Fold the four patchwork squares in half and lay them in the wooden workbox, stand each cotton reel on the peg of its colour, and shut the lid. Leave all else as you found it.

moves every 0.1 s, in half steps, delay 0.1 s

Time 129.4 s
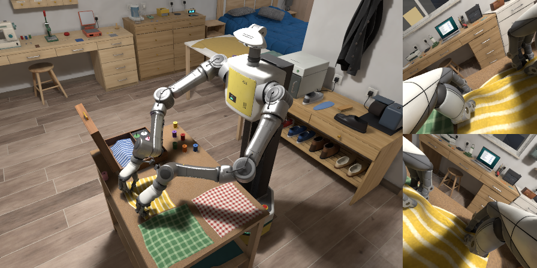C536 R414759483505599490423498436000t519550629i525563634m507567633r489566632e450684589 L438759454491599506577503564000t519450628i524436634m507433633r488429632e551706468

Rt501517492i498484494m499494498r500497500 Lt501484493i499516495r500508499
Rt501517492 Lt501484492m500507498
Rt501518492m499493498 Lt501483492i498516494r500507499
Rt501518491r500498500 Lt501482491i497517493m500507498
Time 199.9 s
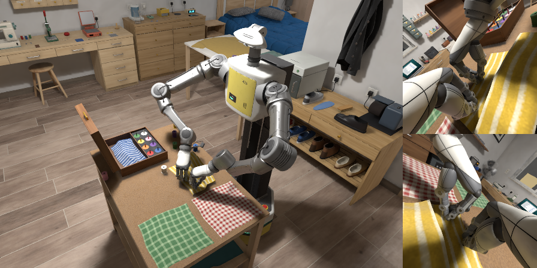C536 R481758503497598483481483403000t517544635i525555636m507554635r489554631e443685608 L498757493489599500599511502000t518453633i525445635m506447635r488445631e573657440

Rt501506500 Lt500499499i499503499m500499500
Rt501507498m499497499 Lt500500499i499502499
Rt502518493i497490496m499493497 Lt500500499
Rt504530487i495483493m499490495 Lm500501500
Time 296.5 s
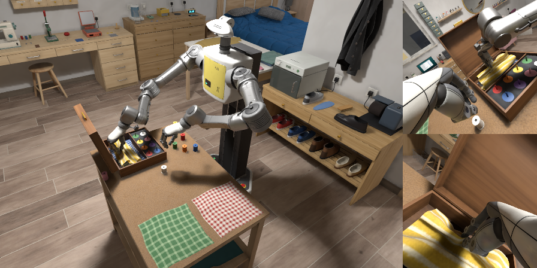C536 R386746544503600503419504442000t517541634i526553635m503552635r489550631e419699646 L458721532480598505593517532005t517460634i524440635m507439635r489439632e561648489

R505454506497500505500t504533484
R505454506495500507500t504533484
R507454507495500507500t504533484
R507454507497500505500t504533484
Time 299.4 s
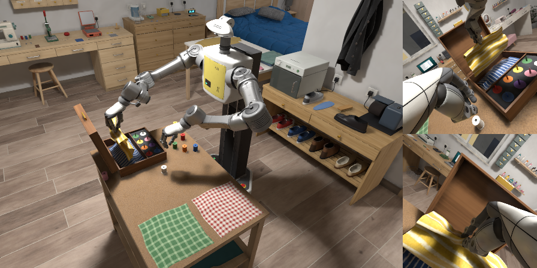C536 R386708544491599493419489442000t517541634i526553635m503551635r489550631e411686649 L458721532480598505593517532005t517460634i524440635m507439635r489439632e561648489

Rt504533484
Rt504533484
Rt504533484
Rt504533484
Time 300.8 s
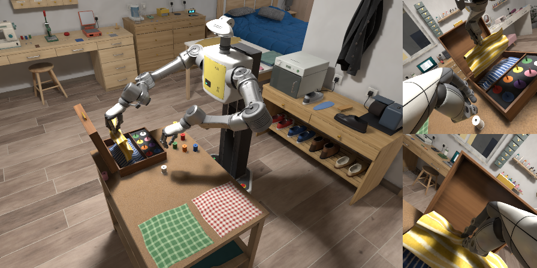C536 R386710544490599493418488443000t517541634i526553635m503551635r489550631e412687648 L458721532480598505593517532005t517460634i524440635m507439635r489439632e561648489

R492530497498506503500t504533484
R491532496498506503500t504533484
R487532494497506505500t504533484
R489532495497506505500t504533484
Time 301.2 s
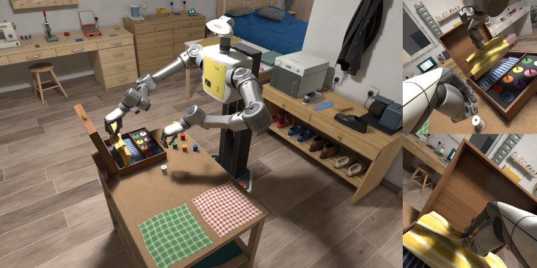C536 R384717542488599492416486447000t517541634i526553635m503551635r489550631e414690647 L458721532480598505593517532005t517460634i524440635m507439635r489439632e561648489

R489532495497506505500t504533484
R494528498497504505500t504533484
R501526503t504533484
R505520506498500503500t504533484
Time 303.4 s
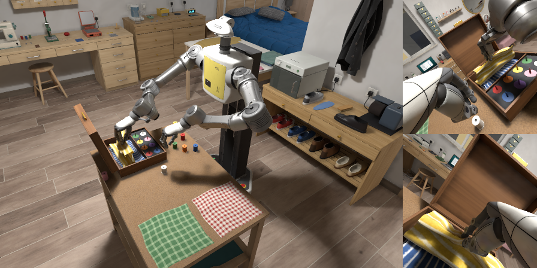C536 R392732548481597486420476445000t517541634i526553635m503551635r489550631e417704657 L458721532480598505593517532005t517460634i524440635m507439635r489439632e561648489

R532512524499494502500t504533484e501512523
R529510522499496502500t504533484e504512519
R525510520500496500500t504533484e504512515
R520508514t504533484e503508509
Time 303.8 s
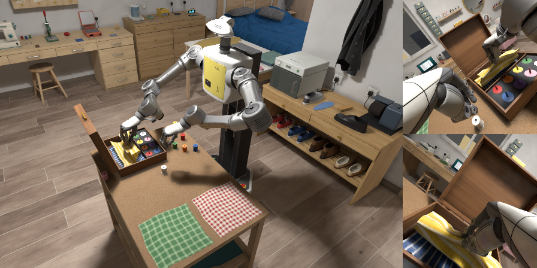C536 R399735552479597484423474442000t517541634i526553635m503551635r489550631e418707663 L458721532480598505593517532005t517460634i524440635m507439635r489439632e561648489

R516506511t504533484
R509502508t504533484
Rt504533484
R501498503t504533484
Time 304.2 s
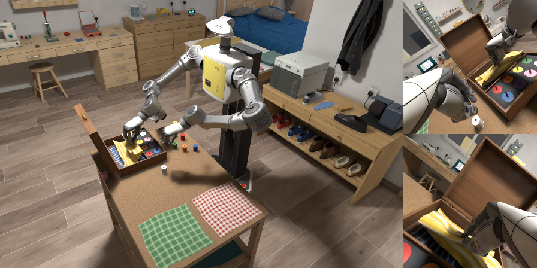C536 R402736554480597484423474441000t517541634i526553635m503551635r489550631e419708665 L458721532480598505593517532005t517460634i524440635m507439635r489439632e561648489

Rt504533484
Rt504533484
R499500502t504533484
R498506499t504533484
R495510497t504533484
R492514494t504533484
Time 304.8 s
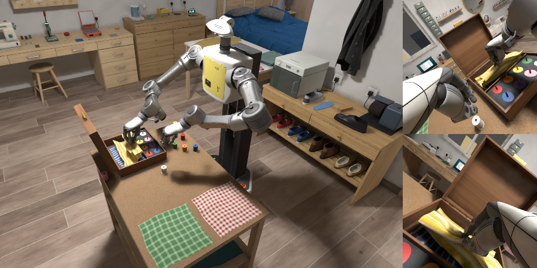C536 R402737554480597484423474441000t517541634i526553635m503551635r489550631e419709664 L458721532480598505593517532005t517460634i524440635m507439635r489439632e561648489

R484514491t504533484
R477508487t504533484
R471502482t504533484
R471500482t504533484
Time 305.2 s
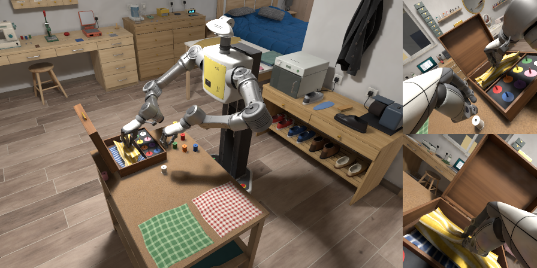C536 R397740551480597484423474441000t517541634i526553635m503551635r489550631e419709663 L458721532480598505593517532005t517460634i524440635m507439635r489439632e561648489

R471500482t504533484
R472498481t504533484e495484479
R472498481500500500500t504533484
R472500481502500497500t504533484
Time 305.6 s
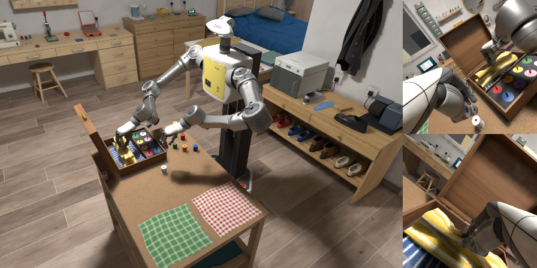C536 R392740547480597484423475441000t517541634i526553635m503551635r489550631e419706659 L458721532480598505593517532005t517460634i524440635m507439635r489439632e561648489

R474502482503500495500t504533484
R479508488506500492500t504533484
R487510494506500492500t504533484
R492508497505500493500t504533484
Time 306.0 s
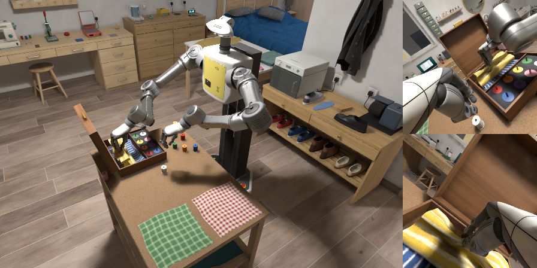C536 R386742543485598488422481440000t517541634i526553635m503551635r489550631e418703654 L458721532480598505593517532005t517460634i524440635m507439635r489439632e561648489

R497506501503500495500t504533484
Rt504533484
Rt504533484
Rt504533484
Rt504533484
R501500503501500498500t504533484
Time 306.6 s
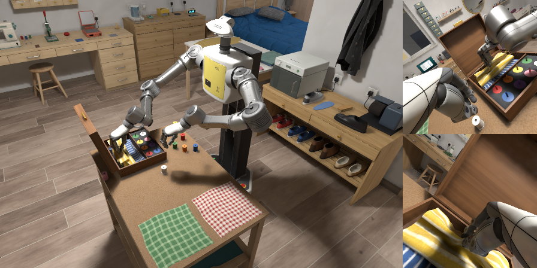C536 R386744542488599490422484440000t517541634i526553635m503551635r489550631e418702652 L458721532480598505593517532005t517460634i524440635m507439635r489439632e561648489

R501504503503500495500t504533484
R502506504506500492500t504533484
R504508505508502491500t504533484
R504510505511502488500t504533484
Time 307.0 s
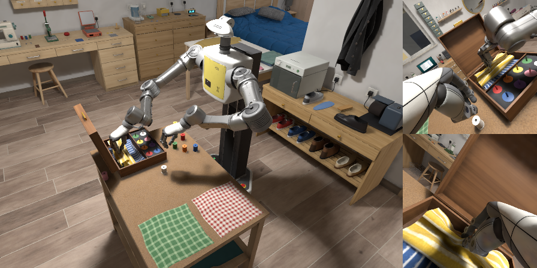C536 R386745543491599493421488440000t517541634i526553635m503551635r489550631e418702651 L458721532480598505593517532005t517460634i524440635m507439635r489439632e561648489

R504514505512502482500t504533484
R505518506514500480500t504533484
R507518505515500481500t504533484
R504516505514500483500t504533484e503478468
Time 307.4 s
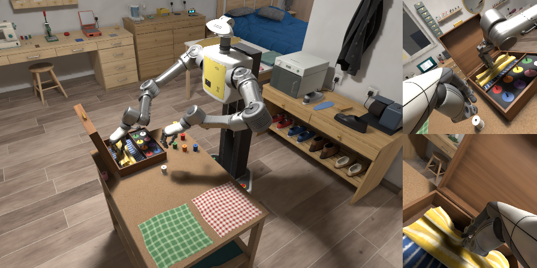C536 R387748544502600501420503440000t517541634i526553635m503551635r489550631e419700647 L458721532480598505593517532005t517460634i524440635m507439635r489439632e561648489

R502516504512500482500t504533484
R502510504510500485500t504533484
R502504504t504533484
Rt504533484
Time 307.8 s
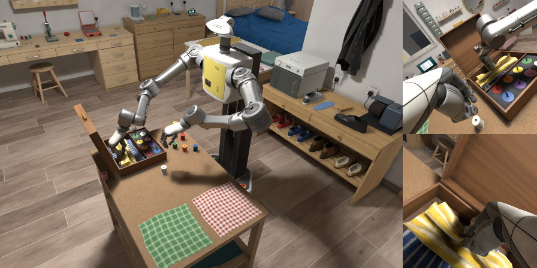C536 R388752544515598511421518441000t517542634i526553635m503551635r489550631e419696642 L458721532480598505593517532005t517460634i524440635m507439635r489439632e561648489

Rt504533484
Rt504533484
Rt504533484
R503500502t504533484
R503504502501500498500t504533484
R502506504t504533484
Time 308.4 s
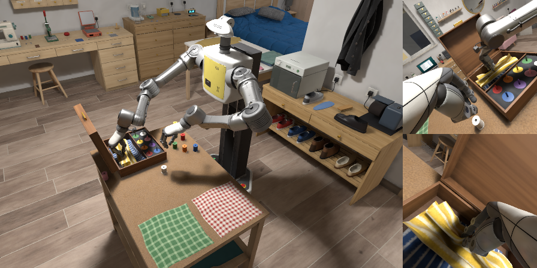C536 R388752544515598511421519441000t517542634i526553636m503551635r489550631e420696642 L458721532480598505593517532005t517460634i524440635m507439635r489439632e561648489

R501506503501502498500t504533484
R501506503t504533484
R501504503500500500500t504533484
R502504504t504533484
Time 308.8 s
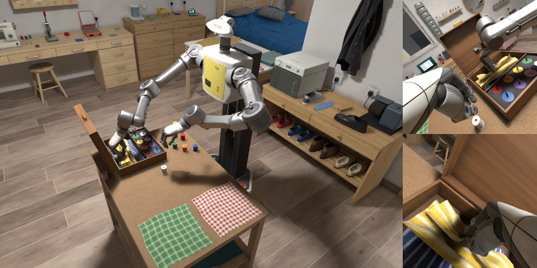C536 R389754544517598512421521442000t517542634i526553636m503551635r489550631e420696641 L458721532480598505593517532005t517460634i524440635m507439635r489439632e561648489

R502506504t504533484
Rt504533484
Rt504533484
Rt504533484
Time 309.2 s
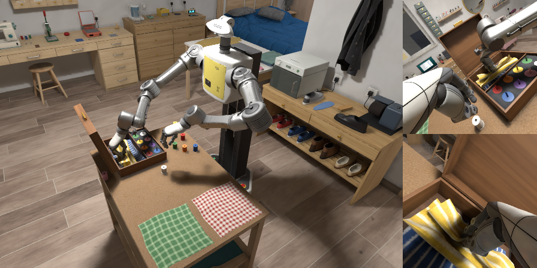C536 R389755545516598512421521442000t517542634i526553636m503551635r489550631e421697641 L458721532480598505593517532005t517460634i524440635m507439635r489439632e561648489

Rt504533484
Rt504533484
R501500503t504533484
R501502503t504533484
Rt504533484
Rt504533484
Rt504533484
R502502504t504533484
Rt504533484
Rt504533484
R501504503t504533484
Rt504533484
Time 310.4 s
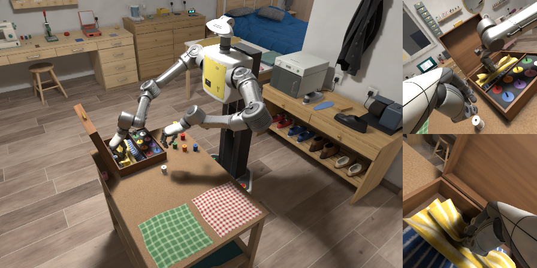C536 R389755545516598512421520442000t517542634i526553635m503551635r489550631e421697641 L458721532480598505593517532005t517460634i524440635m507439635r489439632e561648489

R502502504t504533484
Rt504533484
Rt504533484
Rt504533484
Rt503528487
Rt497485501
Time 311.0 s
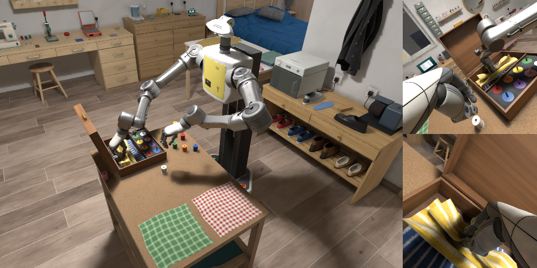C536 R389756545516598512421520442000t517542634i526553635m503551635r489550631e421697641 L458721532480598505593517532005t517460634i524440635m507439635r489439632e561648489

Rt496476502
Rt495470502
R501498503t496477501
Rt497482500
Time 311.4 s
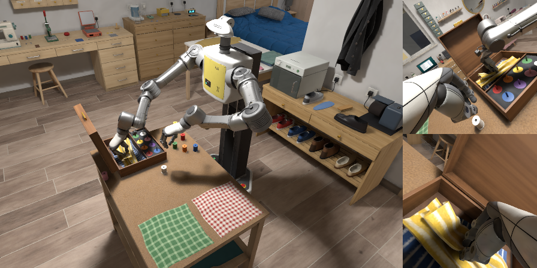C536 R389756545516598512421521442007t513515636i520536627m505542630r489550631e421697641 L458721532480598505593517532005t517460634i524440635m507439635r489439632e561648489

Rt498485499
Rt498485497
Rt498488497i500499500
hold
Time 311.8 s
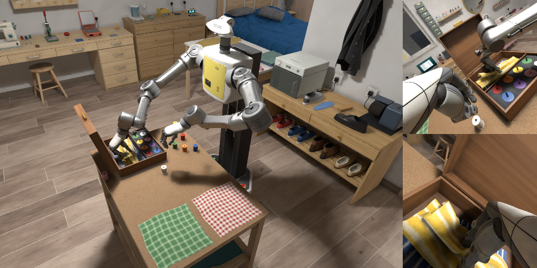C536 R389756545516598512421521442027t509495634i520535627m505542630r489550631e421697641 L458721532480598505593517532005t517460634i524440635m507439635r489439632e561648489

hold
hold
hold
R502498504499500502500
R502498504497500505500
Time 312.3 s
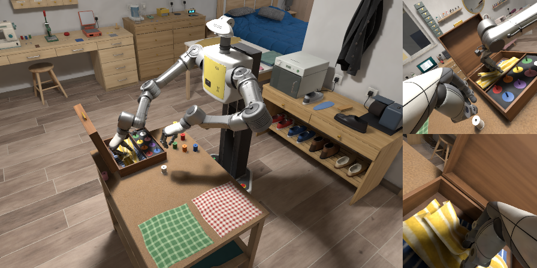C536 R389756545516598512421520442032t509490633i520534627m505542630r489550631e421697641 L458721532480598505593517532005t517460634i524440635m507439635r489439632e561648489

R502498504495500507500
R502496504494500508500
R504496505492500512500
R504496505488500514500
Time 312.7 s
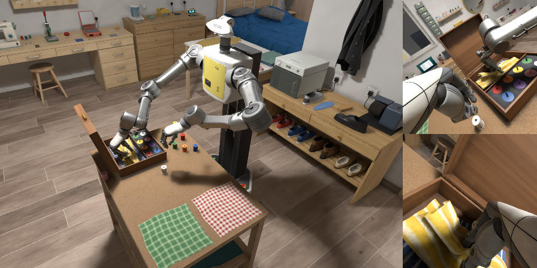C536 R389756545511599509420514441032t509490633i520534627m505542630r489550631e421699643 L458721532480598505593517532005t517460634i524440635m507439635r489439632e561648489

R504496505488500514500
R504496505489500512500
R505498503492500512500
R505498503492500512500
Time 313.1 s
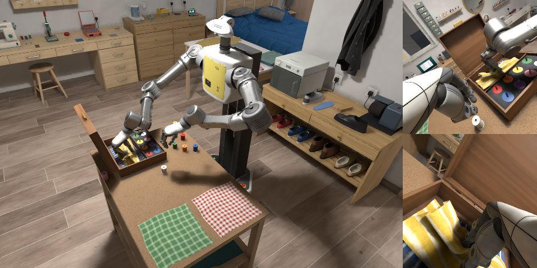C536 R389755545501600501420502441032t509489633i520534627m505542630r489550631e421703648 L458721532480598505593517532005t517460634i524440635m507439635r489439632e561648489

R502498504494500508500
R502498504494498505500
hold
hold
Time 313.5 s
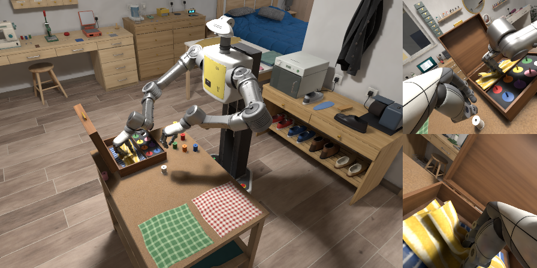C536 R389755545496600498420495440032t509489633i520534627m505542630r489550631e421705651 L458721532480598505593517532005t517460634i524440635m507439635r489439632e561648489

R501498503
hold
Ri501506503m500504501r500507500
Rm499507501
Ri501506503m500507501r500507500
Ri500506502m500507500r500506500
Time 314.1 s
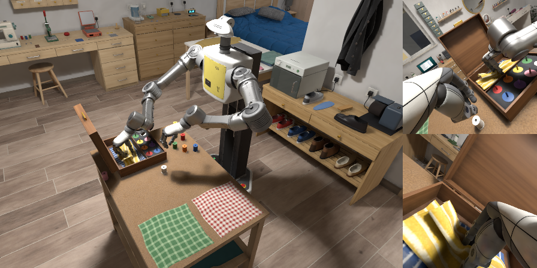C536 R389755545496600497420495440037t509490633i521539629m505546630r489557631e421705651 L458721532480598505593517532005t517460634i524440635m507439635r489439632e561648489

Ri501506502m501507500r500506499
Ri500506502m501507500r500506499
Ri501506502m501508501r500508500
Ri500506501m500509502r500509501
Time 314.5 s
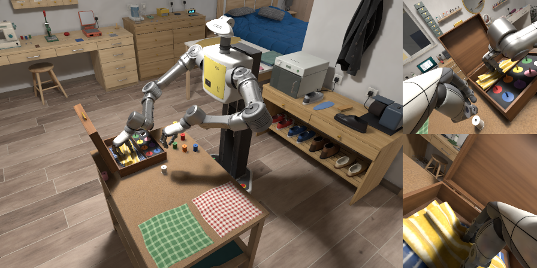C536 R389755545496600497420495440045t509490633i522546632m506555630r489564630e421705651 L458721532480598505593517532005t517460634i524440635m507439635r489439632e561648489

Ri501506501m500510502r500510501
Ri500506501m500510502r500510501
Ri501506501m500510502r500510501
Ri500506501m500511502r500509500
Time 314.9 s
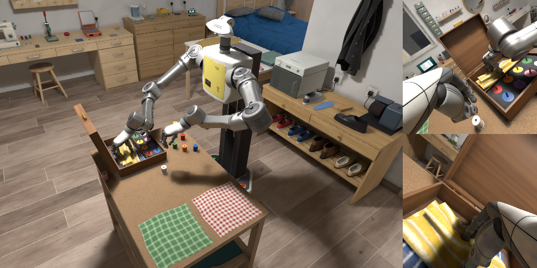C536 R389755545496600497420495440055t509489633i522554633m506567633r489577631e421705651 L458721532480598505593517532005t517460634i524440635m507439635r489439632e561648489

Ri501506501m500511502
Ri500506500m501511501
Ri501506500m501511501
Ri501508501m501511501
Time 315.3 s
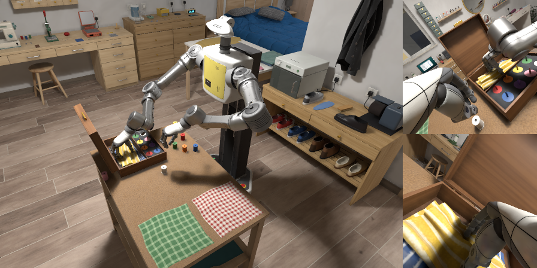C536 R390755545496600497420495440064t509490633i523561633m506579635r489584631e421705651 L458721532480598505593517532005t517460634i524440635m507439635r489439632e561648489

R499492502i501510502m501511501
R497482501i501510501m500511500
R496466502500502500500i500510501m500511500
R496452502i501510500m499510499
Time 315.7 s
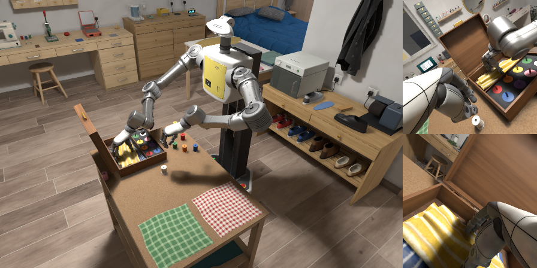C536 R390754545496600497420494440072t509490633i524571635m507585636r489584631e421705652 L458721532480598505593517532005t517460634i524440635m507439635r489439632e561648489

R501440503i501511500e482470495
R507432505i501508500m498502500
R514428512m500494500
R514446512m500492500
